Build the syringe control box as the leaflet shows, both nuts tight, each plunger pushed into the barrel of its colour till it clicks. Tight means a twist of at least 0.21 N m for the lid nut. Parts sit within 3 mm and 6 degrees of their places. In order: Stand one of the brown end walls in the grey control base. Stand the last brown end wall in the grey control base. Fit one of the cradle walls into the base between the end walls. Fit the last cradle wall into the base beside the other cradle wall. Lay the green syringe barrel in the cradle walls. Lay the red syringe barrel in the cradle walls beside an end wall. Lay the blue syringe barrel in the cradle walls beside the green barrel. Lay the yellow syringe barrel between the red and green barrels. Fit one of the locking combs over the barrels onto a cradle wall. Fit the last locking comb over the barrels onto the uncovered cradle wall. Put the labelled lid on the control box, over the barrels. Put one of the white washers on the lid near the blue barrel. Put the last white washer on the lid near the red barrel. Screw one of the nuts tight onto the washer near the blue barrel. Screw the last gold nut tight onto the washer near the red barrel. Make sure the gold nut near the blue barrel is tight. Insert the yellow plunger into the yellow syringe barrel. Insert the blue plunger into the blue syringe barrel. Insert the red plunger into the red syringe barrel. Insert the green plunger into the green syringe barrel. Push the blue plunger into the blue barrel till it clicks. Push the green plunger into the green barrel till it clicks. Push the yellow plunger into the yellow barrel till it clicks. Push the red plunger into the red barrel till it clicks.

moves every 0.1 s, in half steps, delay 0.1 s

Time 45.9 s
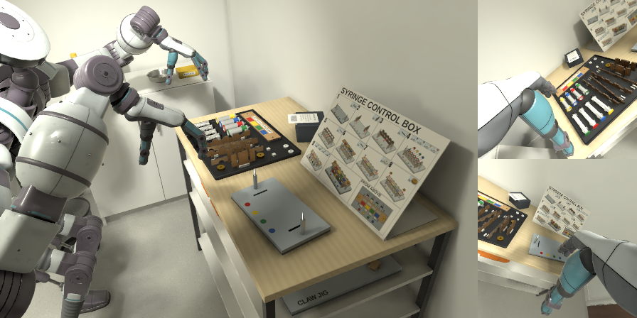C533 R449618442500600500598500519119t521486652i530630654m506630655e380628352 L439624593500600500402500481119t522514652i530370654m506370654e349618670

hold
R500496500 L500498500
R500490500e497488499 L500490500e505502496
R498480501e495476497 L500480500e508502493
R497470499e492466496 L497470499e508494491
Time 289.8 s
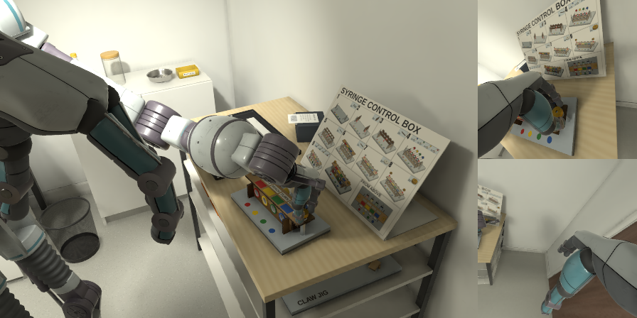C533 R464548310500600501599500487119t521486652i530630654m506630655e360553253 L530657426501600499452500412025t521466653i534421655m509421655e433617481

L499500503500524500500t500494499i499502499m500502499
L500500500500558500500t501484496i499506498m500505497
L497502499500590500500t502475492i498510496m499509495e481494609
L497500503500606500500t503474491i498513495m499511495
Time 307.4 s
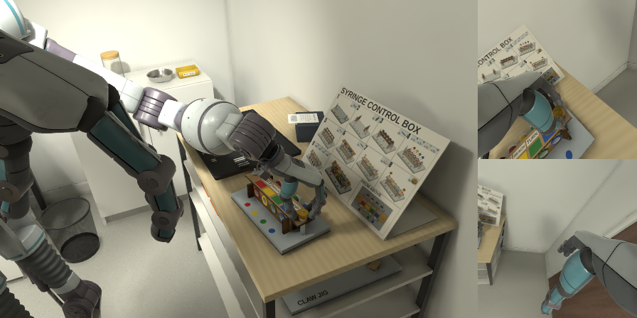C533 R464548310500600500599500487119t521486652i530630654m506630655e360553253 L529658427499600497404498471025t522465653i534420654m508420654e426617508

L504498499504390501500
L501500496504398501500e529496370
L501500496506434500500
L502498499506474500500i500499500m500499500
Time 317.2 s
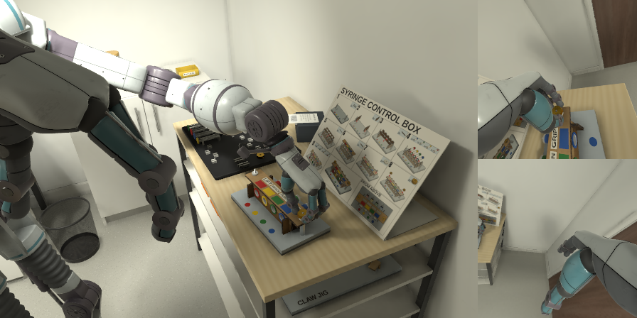C533 R464548310500600500599500487119t521486652i530630654m506630655e360554253 L529658427500600501426499567015t520459652i534424654m508424654e430602524

L502498499497570503500t504479493i498511497m501511496
L502498499499570503500m501510496
L502498499498574501500t502480493i498511496
L502500499501580502500t502482494
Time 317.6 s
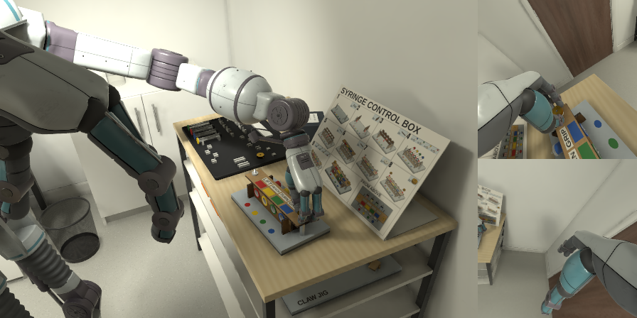C533 R464549310500600500599500487119t521486652i530630654m506630655e360553253 L529658427500600500469499595015t521460652i534423654m509424654e438591522

L502500499501586502500t502483495i497510497m500509497e548480410
L502500499503594501500m500509496
L502500499503600501500t502481494i498510497
L502500499504602501500
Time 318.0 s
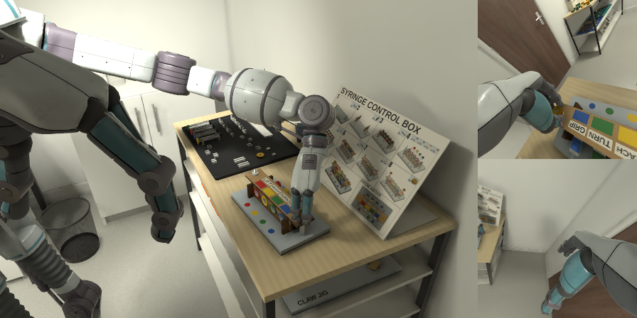C533 R464549310500600500599500487119t521486652i530630654m506630655e360554253 L530658427500600499530501595016t521460652i534423655m509424654e447588505

L502502499504598501500t502482494
L500500500504570501500
L500500500506532500500
hold
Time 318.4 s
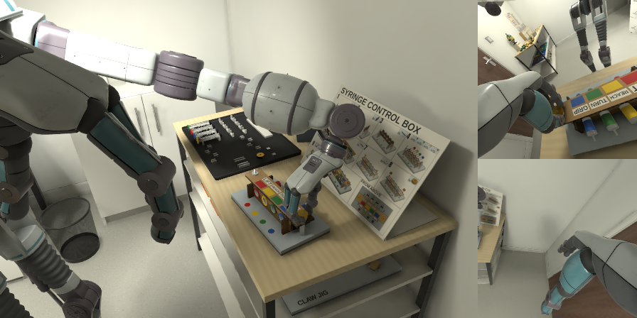C533 R464549310500600500599500487119t521486652i530630654m506630655e360554253 L530658426500600498582501557016t522460652i534423654m509424654e455580476

L499500503
Lt501488497i498507498m500506498
hold
L498500501500498500500t500494499i499503499m500503499
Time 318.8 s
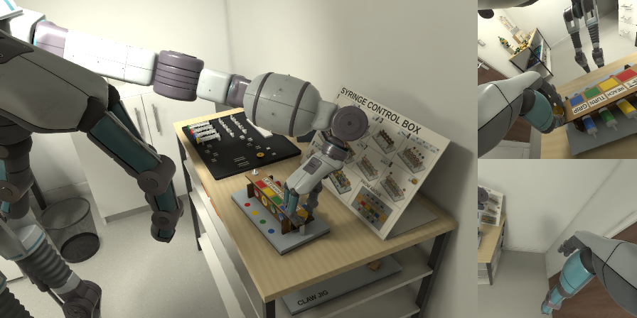C533 R464548310500600500599500487119t521486652i530630654m506630655e360554253 L530658426500600500584500554016t522460653i534423654m509424654e455579474

L498500501500496500500t500499500i501500500m500500499
L498500501500490500500t500500499i500499500m500499500
L498500501500484500500i500499500e498502526
L499500503500458500500t501500499i500499500m500499500
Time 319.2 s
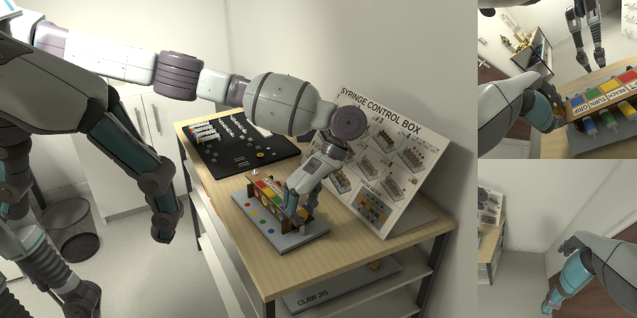C533 R464548310500600501599500487119t521486652i530630654m506630655e360554253 L530658426500600501582500557019t521462653i535423655m509423654e455580476

L499498503500426500500t501501500i500498500m500498500
L496502506498404501500i500497500m500497500
L497498503496396499500t501501500e446542650
L497496503496400499500i500499500m500499500
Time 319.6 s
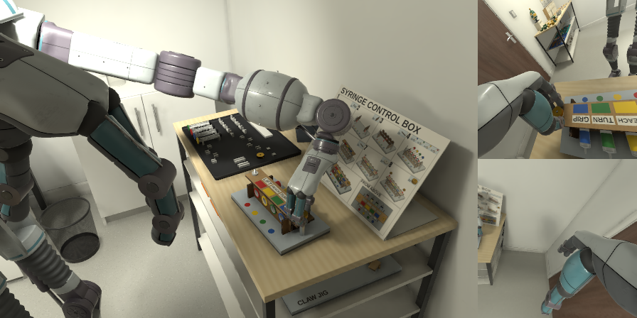C533 R464549310500600501599500487119t521486652i530630654m506630655e359553253 L529658426499600503548498588023t521464653i535420655m509421654e450586496

L496496501496408499500
L497500499496416499500t500499500
L497500497495420497500
L497500499497424497500e461522555
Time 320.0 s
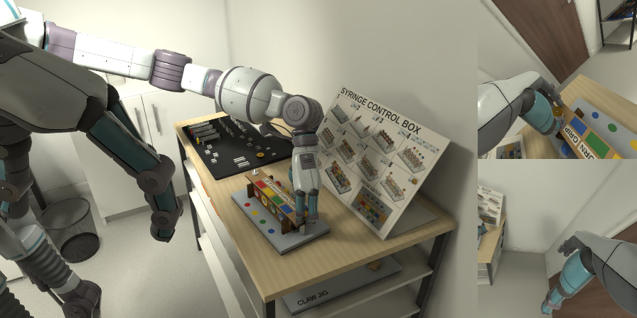C533 R464548310500600501599500487119t521486652i530630654m506630655e359553253 L529658427498600502482498598025t522464652i535419655m509420654e440590518

L497500499497426497500e456550531
L497500499497424499500e449582504
L500500500499420498500e452582488
L500500500501416497500
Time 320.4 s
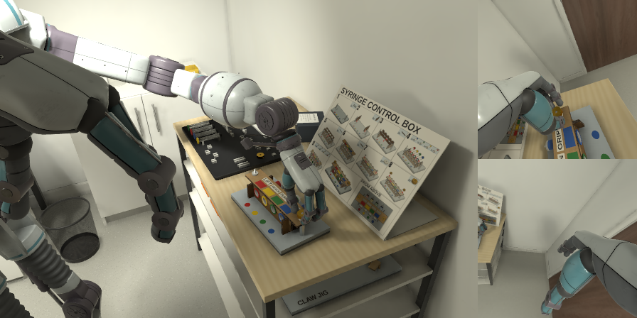C533 R464548310500600501599500487119t521486652i530630654m506630655e360554253 L529658426498600500433499575024t522463653i535419655m509419654e432599525

L501498497501414497500
L501500497501410497500
L501502497501404497500
L501502497504396499500
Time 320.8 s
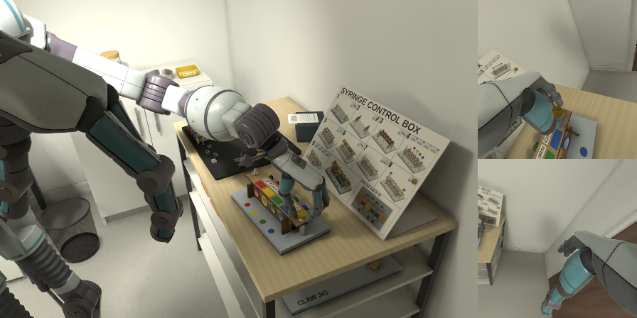C533 R464548310500600501599500487119t521486652i530630654m506630655e360553253 L529658426498600498402499522024t522463653i535419655m509419654e427611519

L501500497504390499500t499501500e515536392
L501500496504390499500i499500500m500499500
L501500497504390501500
L501500497504392501500e527498365
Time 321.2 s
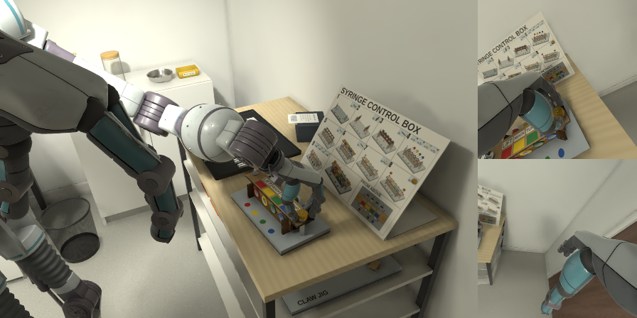C533 R464548310500600500599500487119t521486652i530630654m506630655e360554253 L529658426500600497415498448025t521464653i534419655m509420654e428619498

L501500497506426500500t500501500
L499498498506468500500
hold
hold
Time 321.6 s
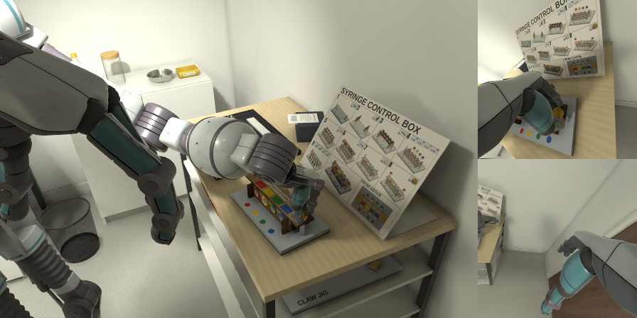C533 R464549310500600501599500487119t521486652i530630654m506630655e360553253 L529658426501600499452499412026t521465653i534419655m509419654e431619480

Lt500500501
hold
Lt500499500i500503500m500502500
L502500499500504500500t500495500i500505500m500504500
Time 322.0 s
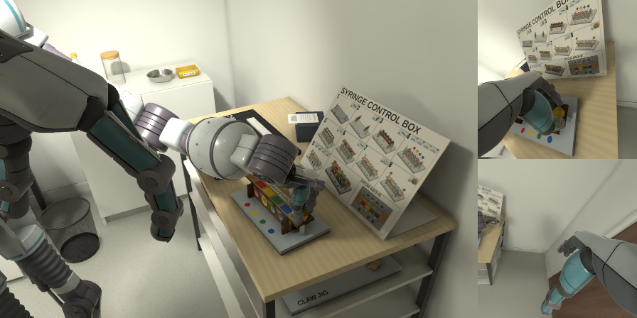C533 R464548310500600500599500487119t521486652i530630654m506630655e360553253 L529658426501600499453500412026t521466653i534419655m509419654e432619479

L502500499500508500500t500494500i500505500
L501500502500512500500t500499500i500504500m500504500
L500500500500530500500t501492498i499504499m500503499
L501502502500564500500t502481494i498509497m500507497
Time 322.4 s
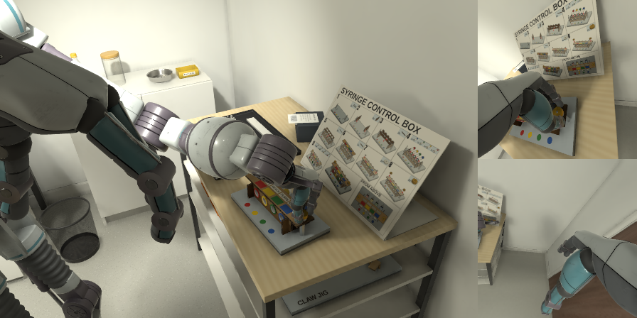C533 R464548310500600501599500487119t521486652i530630654m506630655e360553253 L529657426501600500448500414021t521464654i534423655m509422654e432619481

L499502503500594500500t503473491i498513495m499510495e479496616
L497500503497608499500t502476492i498512496
L499500504497610499500t501476492i498512496m500510496
L499500504498610501500e484466613
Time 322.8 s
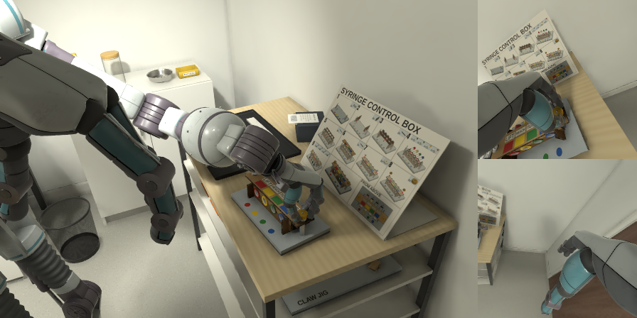C533 R464548310500600501599500487119t521486652i530630654m506630655e359553253 L529658426500600501409500458016t523460653i534425654m508424653e428618500

L499500503496606501500t499477492
L501500502496598501500
L501500502496590499500
L501500502496584499500t499479493e520444542
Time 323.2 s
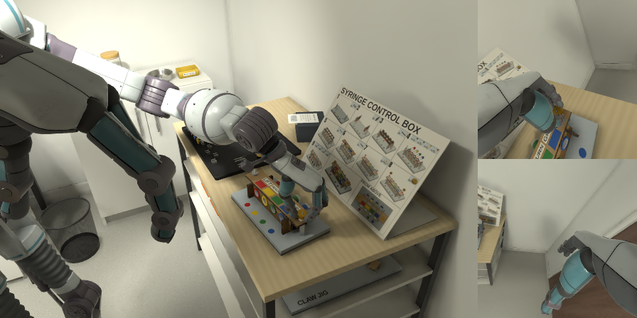C533 R464548310500600501599500487119t521486652i530630654m506630655e360553253 L529658426499600502405499532016t523460653i534425654m509424654e427610519

L501500502496578501500i498511496e537422534
L500500500497576503500m500510496e547410522
L503500501497572503500e544428500
L503500501499570503500
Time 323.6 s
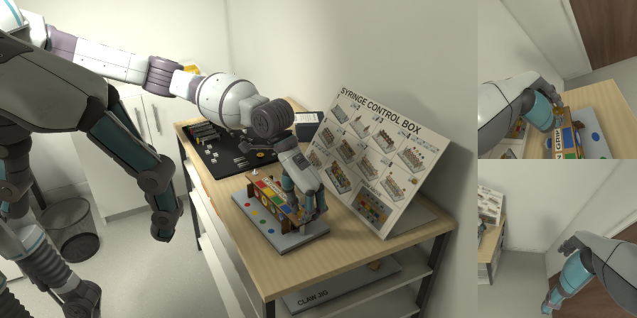C533 R464548310500600500599500487119t521486652i530630654m506630655e360553253 L529658426500600501439499579016t522460653i534425654m509423654e434595526

L502500499499570503500
L502500499499576503500
L502500499501582502500t500480494i498510497m500509497
L502500499501588502500
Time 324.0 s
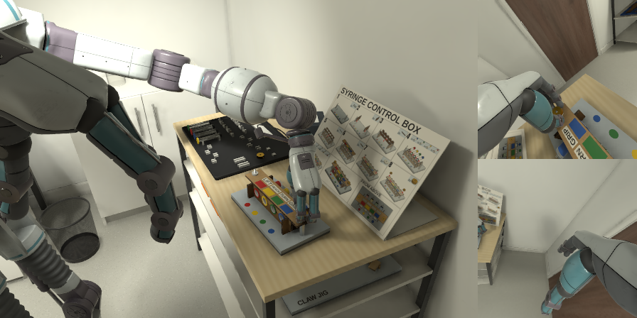C533 R464548310500600500599500487119t521486652i530630654m506630655e360554253 L529658427500600500487500599016t522460653i534425654m509423654e440591518

L504502499501596502500e556466381
L503502497503602501500t500481494
L503502497504604501500t499482494i498510497
L503502497504594501500m500508497
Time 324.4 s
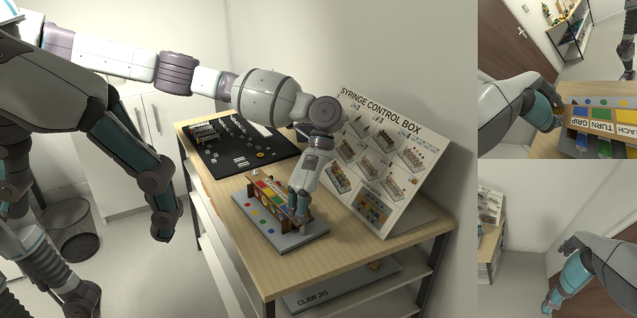C533 R464548310500600500599500487119t521486652i530630654m506630655e360554253 L529658427500600499552501585016t522460653i534424654m509423654e450585496

L501502497504558501500t499483495i498509497
hold
Lt499483495
Lt499484495m500506498
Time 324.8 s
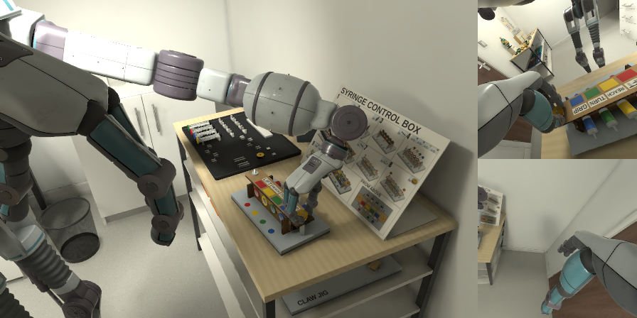C533 R464549310500600501599500487119t521486652i530630654m506630655e360554253 L530658426500600499584500555016t522460653i534424654m509424654e455579475

Lt499488496i499506498m500504498
L499502498503498501500t500497499i500502499m500501499
L500502500502494499500t500501500i500499500m500500499
L500502500500488500500m500499500
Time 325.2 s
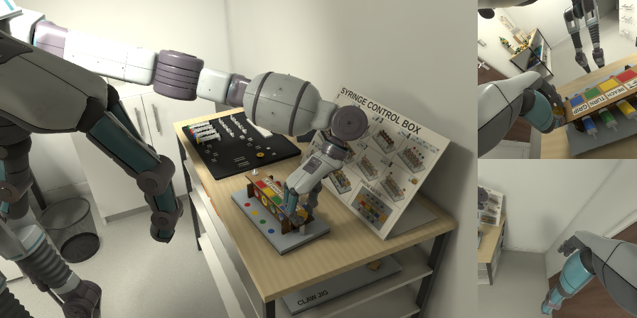C533 R464548310500600500599500487119t521486652i530630654m506630655e360554253 L530658426500600500583500555017t521461653i535424654m509424653e455579474

L499500503500476500500i499499500
L501500502500446500500t500501500i500499500m500499501e483522588
L499500503500416500500t500503500i500497500m500496501
L497500503498400501500m500497500
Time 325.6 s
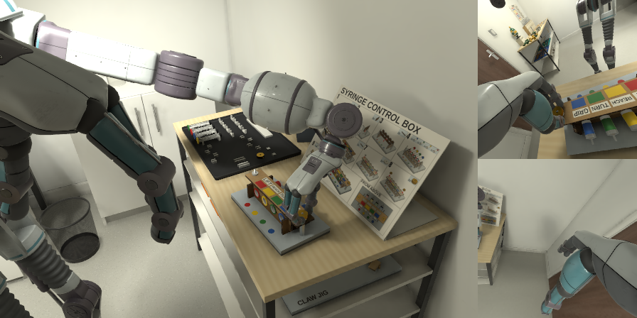C533 R464548310500600501599500487119t521486652i530630654m506630655e360554253 L530658426500600502570499571021t521463653i534421655m509422654e453582484

L497498503496398499500i500498500e446538642
L496496501496404499500
L496496499495410497500i499499500
L497500499495416497500m500499501
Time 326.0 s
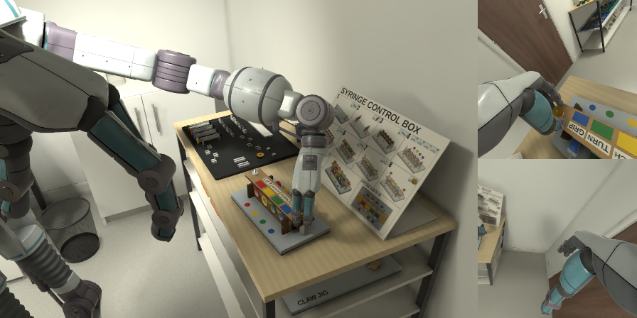C533 R464548311500600501599500487119t521486652i530630654m506630655e360553253 L529658427499600503507498600026t521466653i535419655m509419654e444589511

L497500499495422497500
L497500499496424499500e456538540
L497502499497424499500e447576513
L497502499499422498500e441600488
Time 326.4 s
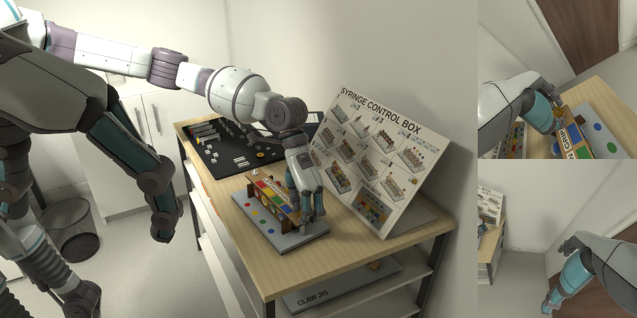C533 R464548310500600501599500487119t521486652i530630654m506630655e360553253 L529657426498600501451499587027t521466653i534419655m509418655e436592525

L499500498499420498500e443606466
L502498499501414497500e456588456
L502502499501410497500
L502500499503404497500
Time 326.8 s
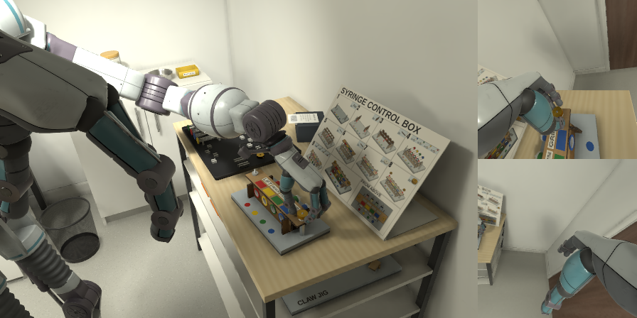C533 R464548310500600501599500487119t521486652i530630654m506630655e360553253 L529658426498600499411499546027t521466653i534419655m509418655e425612519

L501498497503408497500
L499500498503442497500
L499500498504478499500
hold
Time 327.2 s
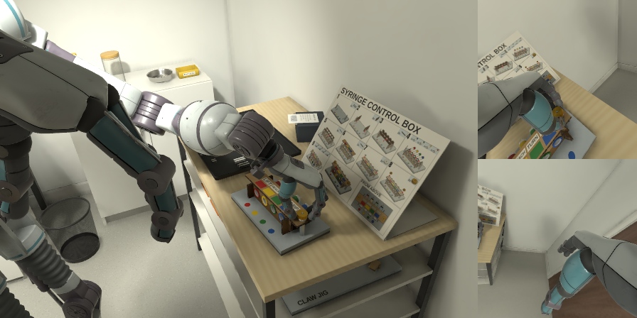C533 R464548310500600500599500487119t521486652i530630654m506630655e360554253 L529658426500600498401500490027t521466653i534419655m509418655e423621507

hold
L501502502500502500500t500498500i500502500m500503500
L502502499500504500500t500495500i500505500m500505500
L502502499500506500500m500505500
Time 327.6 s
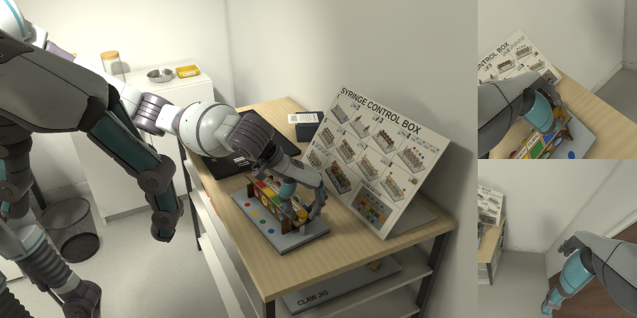C533 R464548310500600500599500487119t521486652i530630654m506630655e360554253 L529658426500600499401500488026t521466653i534419655m509419655e423621507

L500500500500508500500t500501500i500505500m500506500
L501502502500508500500t501499500i500501500m500501500
L500502500500516500500t501487496i499506498m500505497
L498502501500546500500t502474492i498511496m499510495
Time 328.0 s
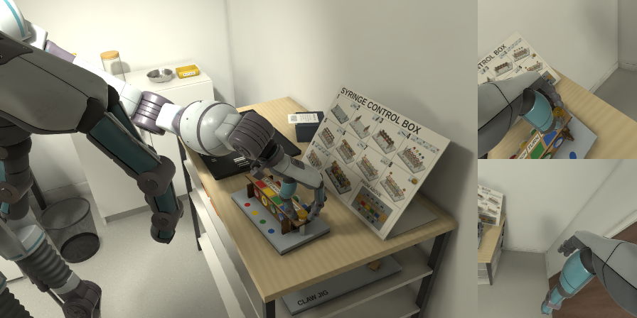C533 R464548310500600501599500487119t521486652i530630654m506630655e360554253 L529658426500600499400500494021t521465653i534423655m509424655e423620508

L498502501500570500500t503468488i498515494m499513493e504464558
L501500502499554498500t503470489m499513494
Li497515495
L502498499498504501500t500472490i497515495
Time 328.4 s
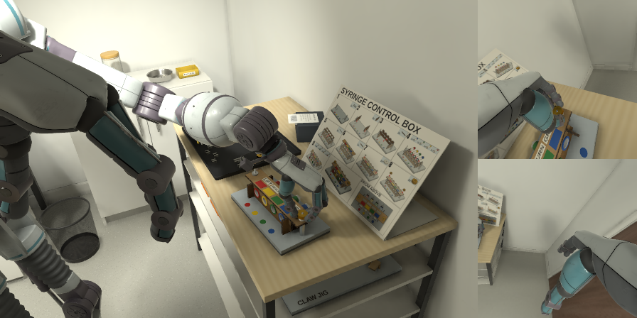C533 R464548310500600501599500487119t521486652i530630654m506630655e359553253 L529658426500600500404500529015t523460652i534424654m508425653e424615516

hold
hold
L500500500500536500500
L500500500500568500500
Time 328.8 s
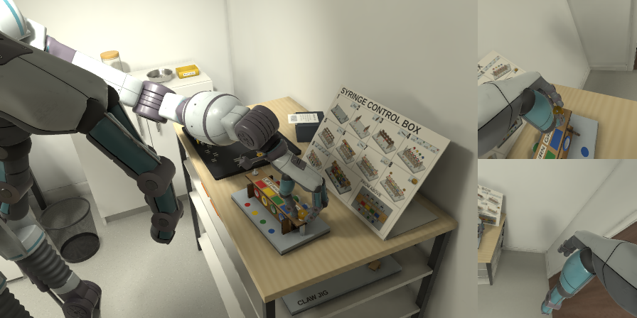C533 R464548310500600501599500487119t521486652i530630654m506630655e360553253 L529658426500600500405500531015t524460653i534424654m508426653e424615517

L502498499498558501500
L502498499498526501500
Lt498473489m500512495
hold
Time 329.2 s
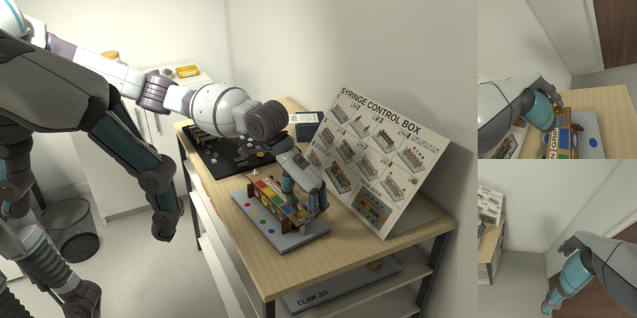C533 R464548310500600500599500487119t521486652i530630654m506630655e360553253 L529658427499600500421500561014t524459653i534424654m508426653e426610521

L499498498500502500500
L499500498500526500500e513480508
L499500498500556500500
L500500500498560501500
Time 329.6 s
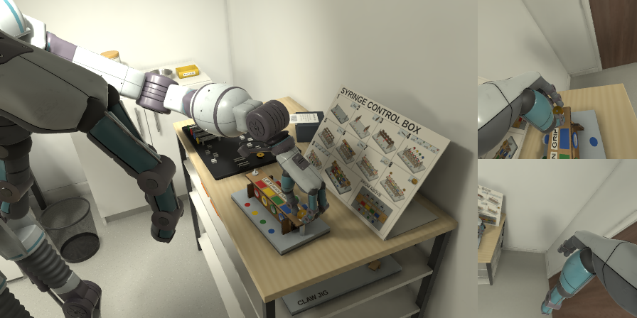C533 R464548310500600500599500487119t521486652i530630654m506630655e360553253 L529658427500600500426500567014t524459652i534424654m508426654e427608521

L502498499498536501500t497473490
L499498498
hold
hold
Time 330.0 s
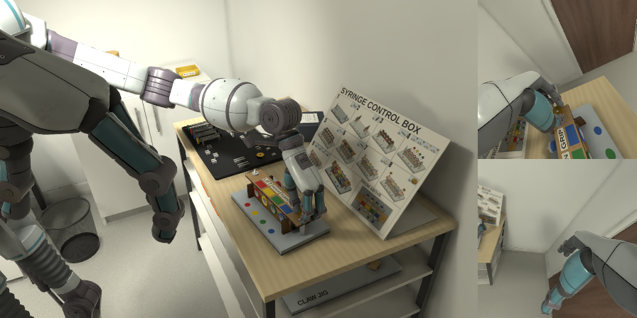C533 R464549310500600500599500487119t521486652i530630654m506630655e360554253 L529658427500600500447500585014t524459652i534423654m508426654e430605521

L499500498501526502500
L499500498500548500500
L499500498500538500500t496473489i497516494m500511495
hold
